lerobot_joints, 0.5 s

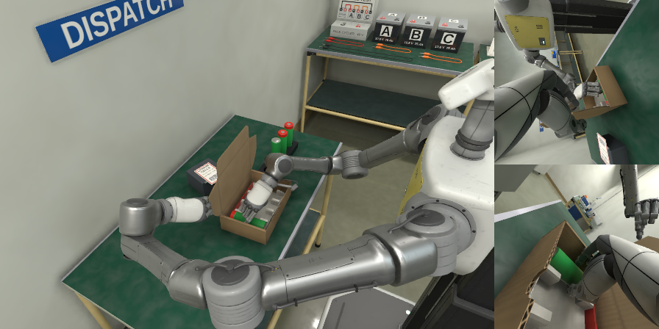R joints 33 17 -30 89 -117 59 122, 587 80 33, 32 26 -91, 1 96 28, 19, tips 15 27 133, 20 75 136, 7 49 68, -11 47 60. L joints 73 62 -87 63 -19 85 7, 668 235 212, 33 -71 -62, 90 43 0, 17, tips 15 -28 134, 16 -74 135, 7 -47 80, -11 -43 71. Torso joints 721. Base. Camera 208 726 939, 38 -66 -65, -88 -48 -3
{"right_j1.pos": 33.2, "right_j2.pos": 16.8, "right_j3.pos": -30.0, "right_j4.pos": 88.6, "right_j5.pos": -117.1, "right_j6.pos": 58.8, "right_j7.pos": 122.0, "right_grip.pos": 19, "right_thumb_x.pos": 14.7, "right_thumb_y.pos": 26.6, "right_thumb_z.pos": 133.5, "right_index_x.pos": 20.3, "right_index_y.pos": 75.1, "right_index_z.pos": 135.7, "right_middle_x.pos": 7.1, "right_middle_y.pos": 49.2, "right_middle_z.pos": 67.8, "right_ring_x.pos": -10.7, "right_ring_y.pos": 47.3, "right_ring_z.pos": 60.3, "left_j1.pos": 73.2, "left_j2.pos": 62.0, "left_j3.pos": -87.0, "left_j4.pos": 62.6, "left_j5.pos": -19.1, "left_j6.pos": 85.2, "left_j7.pos": 6.9, "left_grip.pos": 16, "left_thumb_x.pos": 14.8, "left_thumb_y.pos": -27.7, "left_thumb_z.pos": 133.7, "left_index_x.pos": 16.1, "left_index_y.pos": -74.4, "left_index_z.pos": 135.1, "left_middle_x.pos": 7.1, "left_middle_y.pos": -46.9, "left_middle_z.pos": 79.6, "left_ring_x.pos": -10.7, "left_ring_y.pos": -43.2, "left_ring_z.pos": 71.5, "t1.pos": 720.7, "forward.pos": 0.0, "left.pos": 0.0, "turn_left.pos": 0.0}

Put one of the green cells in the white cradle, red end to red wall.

{"right_j1.pos": 35.6, "right_j2.pos": 17.0, "right_j3.pos": -30.6, "right_j4.pos": 83.0, "right_j5.pos": -107.0, "right_j6.pos": 62.8, "right_j7.pos": 109.6, "right_grip.pos": 5, "right_thumb_x.pos": 29.1, "right_thumb_y.pos": 60.3, "right_thumb_z.pos": 120.6, "right_index_x.pos": 21.7, "right_index_y.pos": 41.5, "right_index_z.pos": 122.0, "right_middle_x.pos": 7.1, "right_middle_y.pos": 49.2, "right_middle_z.pos": 67.9, "right_ring_x.pos": -10.7, "right_ring_y.pos": 47.2, "right_ring_z.pos": 60.4, "left_j1.pos": 73.2, "left_j2.pos": 61.9, "left_j3.pos": -87.0, "left_j4.pos": 62.6, "left_j5.pos": -19.1, "left_j6.pos": 85.2, "left_j7.pos": 6.9, "left_grip.pos": 16, "left_thumb_x.pos": 14.7, "left_thumb_y.pos": -27.7, "left_thumb_z.pos": 133.6, "left_index_x.pos": 15.9, "left_index_y.pos": -73.9, "left_index_z.pos": 135.0, "left_middle_x.pos": 6.9, "left_middle_y.pos": -47.4, "left_middle_z.pos": 79.5, "left_ring_x.pos": -10.7, "left_ring_y.pos": -43.2, "left_ring_z.pos": 71.5, "t1.pos": 720.7, "forward.pos": 0.0, "left.pos": 0.0, "turn_left.pos": 0.0}
